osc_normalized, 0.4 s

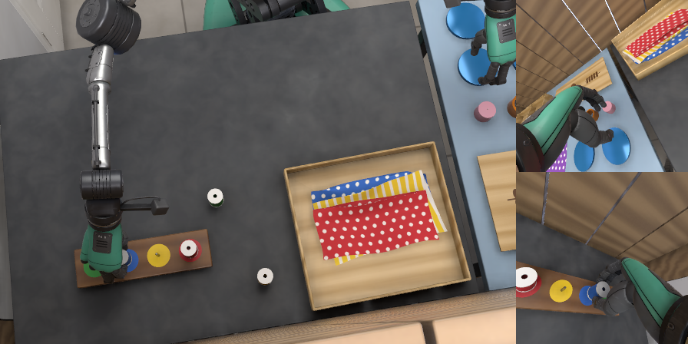R 554 -654 80, 0 0 -100, 81 -59 0, 24, tips 15 26 124, 23 65 126, 6 65 125, -10 43 56, -22 42 51. L 541 173 124, -1 0 -100, -99 17 1, 46, tips 15 -16 124, 24 -77 125, 6 -77 125, -10 -40 66, -21 -39 59. Base. Camera 793 -482 1327, -21 12 -97, 46 89 1

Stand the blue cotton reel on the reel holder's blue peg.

[0.002, 0.000, -0.050, 0.000, 0.000, 0.000, 0.80, 0.000, 0.000, 0.000, 0.000, 0.000, 0.000, 0.000, 0.000, 0.000, 0.000, 0.000, 0.000, 0.000, 0.000, 0.000, 0.000, 0.000, 0.000, 0.000, 0.000, 0.000, 0.04, 0.000, 0.000, 0.000, 0.000, 0.000, 0.000, 0.000, 0.000, 0.000, 0.000, 0.000, 0.000, 0.000, 0.000, 0.000, 0.000, 0.000, 0.000]
